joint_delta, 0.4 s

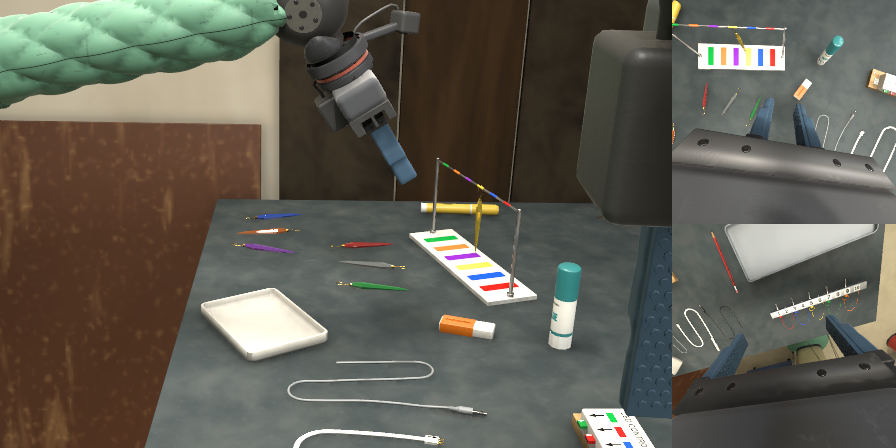R joints 101 19 -84 103 102 -96 85, 671 115 320, 0 0 -100, 0 -100 0, 110. L joints 133 106 -122 103 72 -72 11, 599 850 187, 51 16 -85, 20 -98 -6, 29. Torso joints 623. Camera 581 -64 457, -5 93 -35, 100 7 2

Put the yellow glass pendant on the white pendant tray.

R500500500500500500499500 L499539440447430737519500
